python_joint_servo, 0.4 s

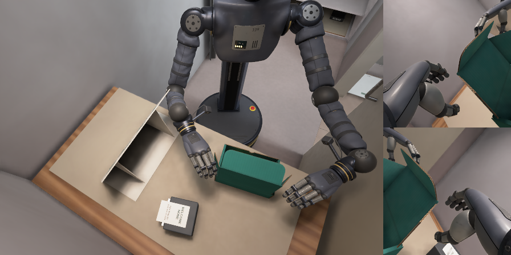R joints 31 19 -7 107 41 -55 -14, 656 -161 1041, 61 27 -74, 63 40 67, 67, tips 15 6 124, 21 88 125, 4 88 126, -13 88 122, -28 90 109. L joints 58 15 -14 54 88 -66 -66, 739 113 1042, 36 -57 -74, -30 68 -67, 67, tips 15 -6 124, 21 -88 126, 4 -88 125, -12 -88 122, -27 -87 110. Torso joints 678. Base. Camera 884 -162 1782, -46 -8 -89, -4 100 -7
right.servo_j([0.534, 0.324, -0.128, 1.861, 0.715, -0.962, -0.247])
right.gripper.move(0.067)
right.move_thumb(0.015, 0.006, 0.124)
right.move_index(0.021, 0.088, 0.125)
right.move_middle(0.004, 0.088, 0.126)
right.move_ring(-0.013, 0.088, 0.122)
right.move_little(-0.028, 0.090, 0.109)
left.servo_j([1.021, 0.259, -0.236, 0.942, 1.534, -1.156, -1.153])
left.gripper.move(0.067)
left.move_thumb(0.015, -0.006, 0.124)
left.move_index(0.021, -0.088, 0.126)
left.move_middle(0.004, -0.088, 0.125)
left.move_ring(-0.012, -0.088, 0.122)
left.move_little(-0.027, -0.087, 0.110)
torso.move(0.678)
base.move(0.000, 0.000, 0.000)

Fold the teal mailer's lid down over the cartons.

right.servo_j([0.531, 0.315, -0.134, 1.868, 0.699, -0.964, -0.238])
left.servo_j([1.010, 0.258, -0.237, 0.960, 1.531, -1.152, -1.144])
left.move_ring(-0.012, -0.089, 0.122)
left.move_little(-0.027, -0.090, 0.108)
